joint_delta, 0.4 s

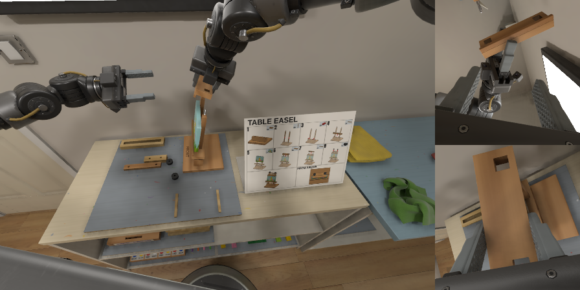R joints 132 -9 -124 79 -32 20 11, 614 131 1126, 42 39 -82, 13 -92 -37, 50. L joints 80 73 -81 105 -3 40 56, 556 284 1147, 33 -94 -1, 82 28 50, 65. Torso joints 685. Camera 129 13 1380, 68 11 -73, 15 -99 0

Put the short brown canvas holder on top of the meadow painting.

R466452510495424412392490 L502501501502499498501500 T499
